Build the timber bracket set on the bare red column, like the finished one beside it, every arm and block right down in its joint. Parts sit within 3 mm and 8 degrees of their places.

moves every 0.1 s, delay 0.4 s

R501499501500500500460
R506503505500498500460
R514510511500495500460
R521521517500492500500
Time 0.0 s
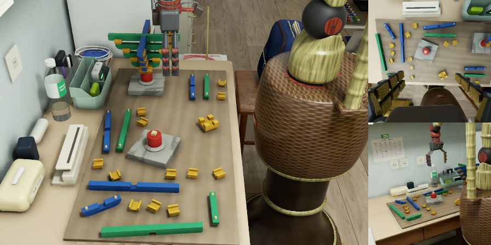C537 R491652524501600500497500600132e575523540

R525532521500491501460
R526540521500491500460
R525542521500491500460
R524542520500490500462
R524543520500490501500
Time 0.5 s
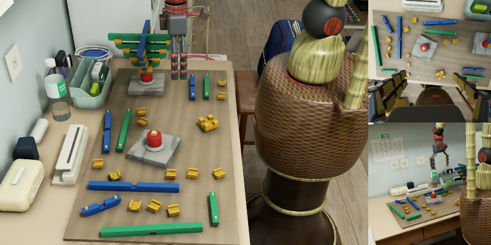C537 R497659528501600500488500599119e577523541

R524543519501491501500
R524543519501491501500
R523543519500491500500
R522544519500492500500
R520541517501493500500
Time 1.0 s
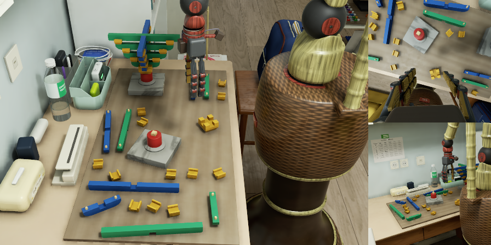C537 R509682539501600500471501596073e572528543

R517536513501494501500
R511528509500496501500
R507520505
R503512503500499500500
R501506501
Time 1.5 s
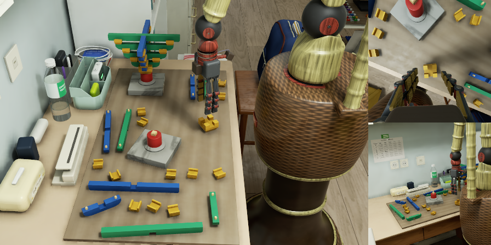C537 R520705548501600500457500590068e559538547

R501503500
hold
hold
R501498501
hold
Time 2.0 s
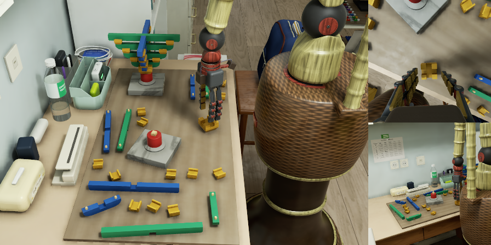C537 R523714550501600500454500589068e552544549

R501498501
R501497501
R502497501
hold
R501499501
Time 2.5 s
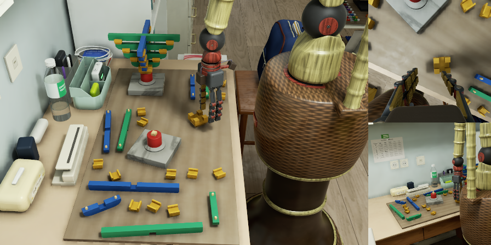C537 R523714550501600500454500589068e551545549

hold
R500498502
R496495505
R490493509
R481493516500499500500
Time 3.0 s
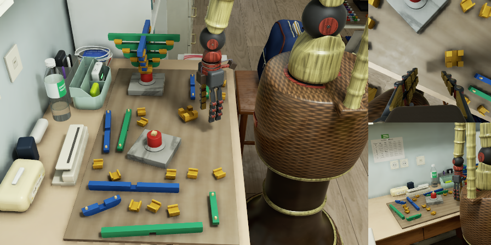C537 R523714550501600500454500589068e552544549

R475495522500498500500
R471498524
R473500523501499500500
R479502518501499500500
R487503511
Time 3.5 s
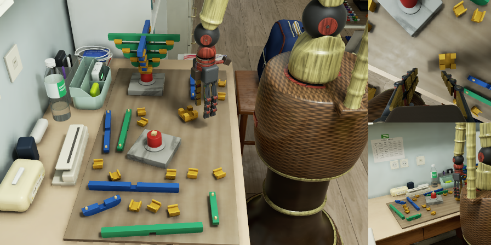C537 R517712555501600500453500588068e551544551

R495503505
R499502502
hold
hold
hold
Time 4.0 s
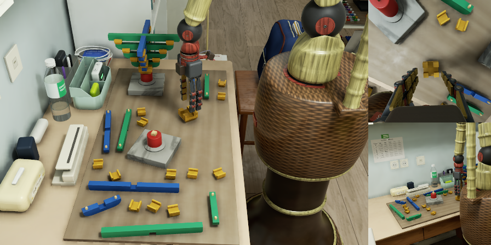C537 R506714563501600500452501588068e545547557

hold
hold
R501499499
hold
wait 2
R499506501
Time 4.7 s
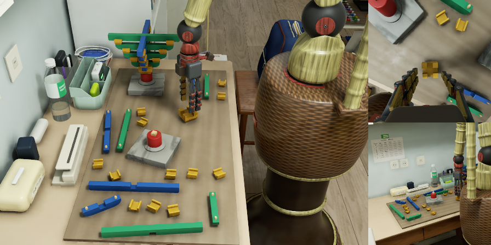C537 R506714564501600500452500588068e544548557

R498514501499499501500
R499523501
R499525501
R501519500
R501508500
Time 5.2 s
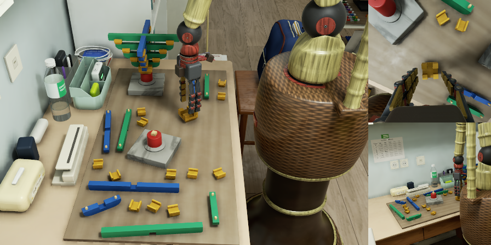C537 R505716563501600500452500588068e544549557

R502501499
hold
hold
hold
hold
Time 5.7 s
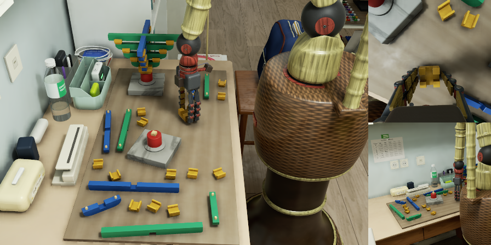C537 R505726564500600499451501587068e537557559

R500498501500500500460
R500498501500500500460
R501499500500500500460
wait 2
R501498500500500500460
R501498500500500500460
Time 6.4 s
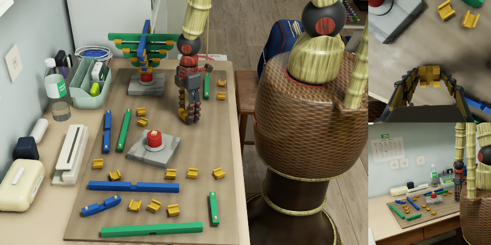C537 R505726564500600500451501587068e537557559

R501498500500500500490
R501499501500500500490
R500499501500500500490
R500497500
R501491499
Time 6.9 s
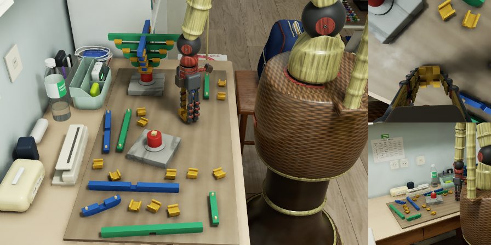C537 R505726563500600500451501587053e537557558

R500483497500499500500
R495476490500495500500
R488472481500492500500
R484472473500489500500
R481474469500487500500
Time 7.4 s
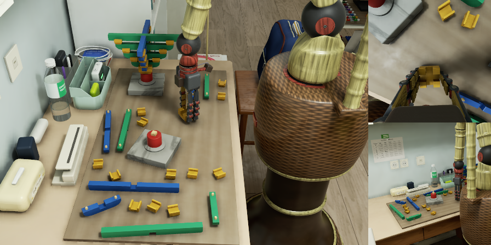C537 R505725563501600500451501587053e537556558

R481476467499486500500
R480476467499486500500
R480477467499486500500
R480478467499486500500
R480480467499486500500
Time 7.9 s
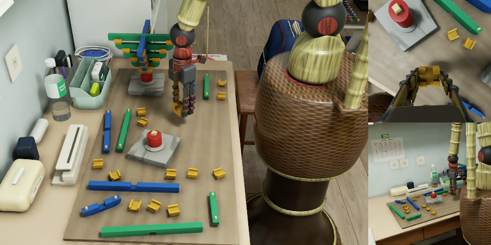C537 R498712553501600501438500578053e543548550

R479481466499486500500
R479482466499485500500
R479484467499486500500
R482491471499488501500
R486497476499490501500
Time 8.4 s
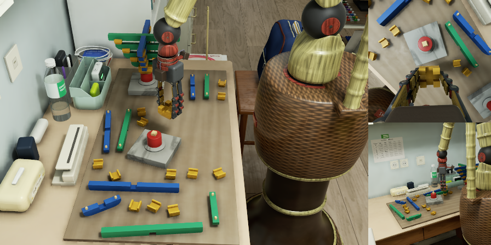C537 R487701535501600500420501560053e544544540

R493506487499494500500
R497512496
R501513501500499501500
R501509502
R502505502500500500500
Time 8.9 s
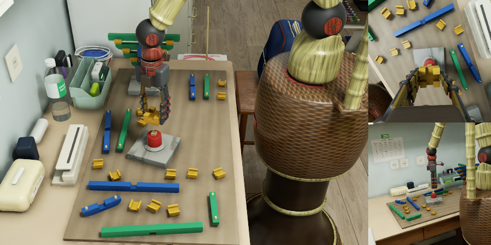C537 R477696518501600500408501539053e542545533

R502503501
hold
R501499501
hold
hold
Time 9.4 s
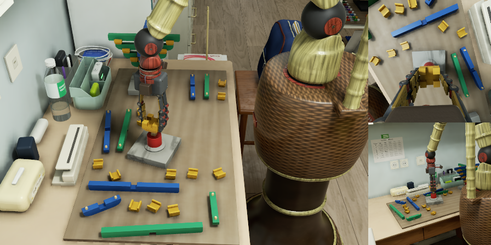C537 R476701517501600500407501537053e538549531

hold
hold
R501498502
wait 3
R501502501
R501506501499500501500
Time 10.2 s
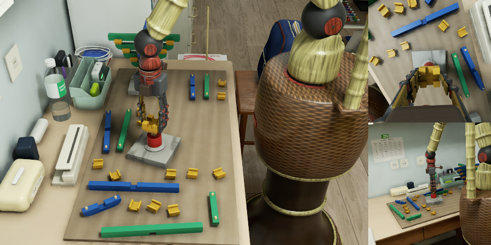C537 R476702517501600500407501537053e538549531

R502508501
R502507501
R502507501
R502507501
R503511501
R502511501
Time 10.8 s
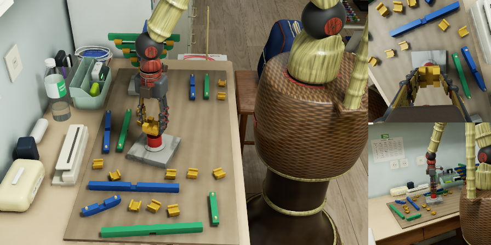C537 R476704517500600499407501537053e537550531

R501504501
R501499501
R501498501
hold
hold
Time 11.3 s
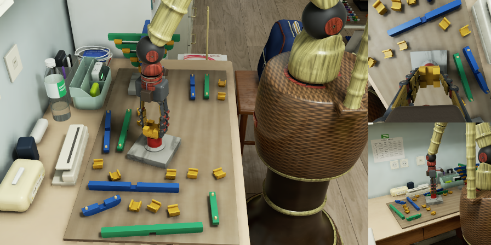C537 R476707517500600499407500537053e535552531

R501498501500500500512
hold
hold
hold
hold
hold
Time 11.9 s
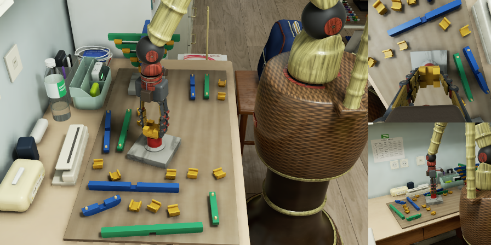C537 R476707517500600499407500537053e535552531

hold
hold
R501495501
R501487501
R499477499
R497468495500502500500
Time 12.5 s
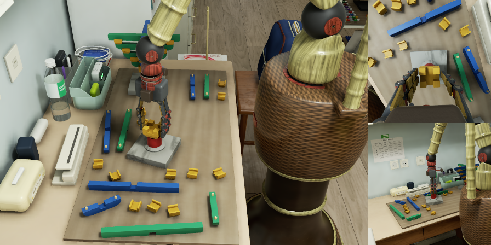C537 R476707517500600499407501537065e536552531

R492470485500505500500
R484481470500510500500
R478494459500513500500
R475502456500514500500
R476506457500514500500
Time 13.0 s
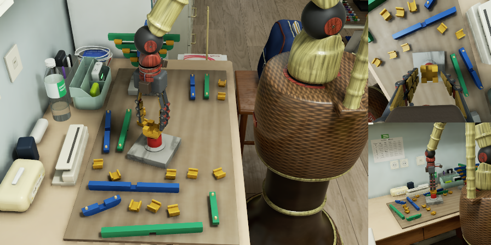C537 R475698516500600499408500539065e540547532

R477508459499514500500
R478510459499513500500
R478511459499513500500
R478513459499513501500
R478514459499513501500
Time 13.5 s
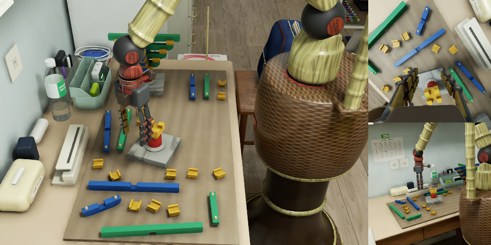C537 R463697494500600501420500560065e535552521

R478516459499513500500
R478517460499513501500
R480518464499512501500
R483518469499511501500
R488517478499508501500
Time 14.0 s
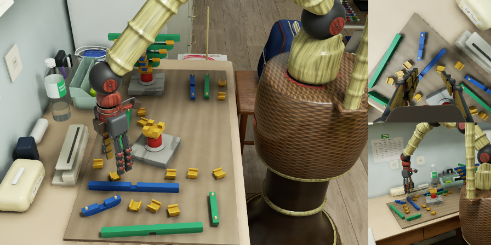C537 R451704472501600501436500577065e525566509

R494515488499504501500
R498510496
R500506499
hold
R501500501
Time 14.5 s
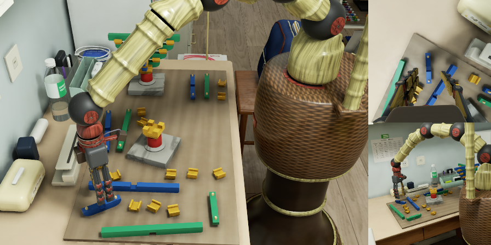C537 R442715455501600501452500588065e518584498

hold
R501498501500501500500
R501498501
R501498501500500500500
R502502502500500500464
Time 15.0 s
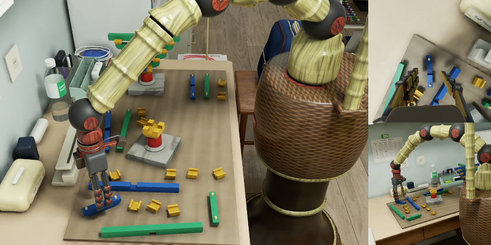C537 R441718454500600500452500588065e517587497

R502509501
R502516501
R501520501
R500516501500500500500
R501509501
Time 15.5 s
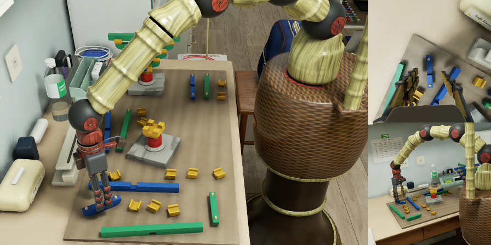C537 R441719454501600500453500588065e516588497

R501502501
hold
hold
hold
R501498501500500500471
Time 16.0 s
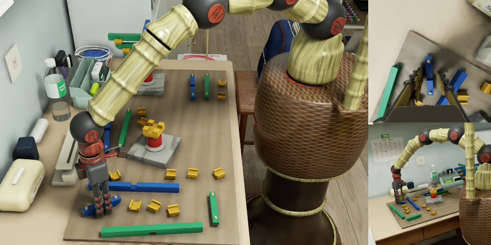C537 R441728454501600501453500588036e515594496

hold
hold
hold
hold
hold
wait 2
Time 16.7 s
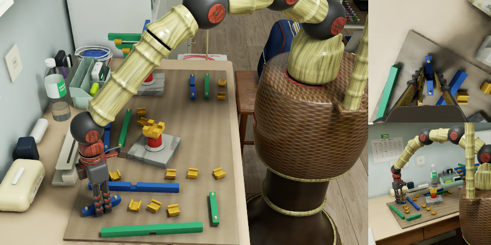C537 R441728454501600501453500588029e515594496

hold
hold
R501497501
R501490501
R502482503
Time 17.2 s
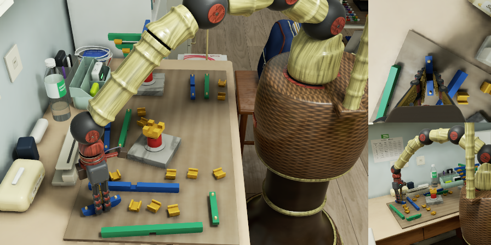C537 R441728454501600501453500588017e515594496

R506472509500497500500
R511468518500494500500
R516465528500491500500
R520466536500489499500
R523468541500488499500
R524472542501487499500
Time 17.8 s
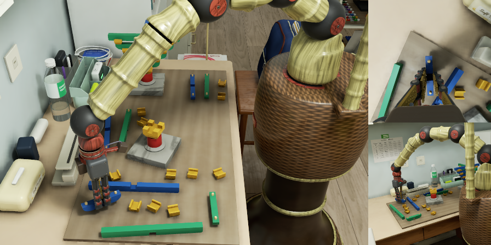C537 R442722456501600501452500588017e516589497

R524474543501487499500
R525476544501486499500
R525477545501486500500
R526478545501486500500
R526479545501486499500
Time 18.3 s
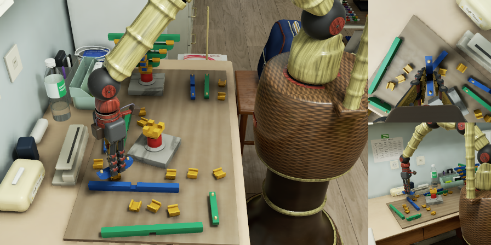C537 R452706474500600500435500576017e525567508

R526482546501486499500
R524485544501486499500
R522488540501487499500
R519493534501489499500
R515499528501492500500
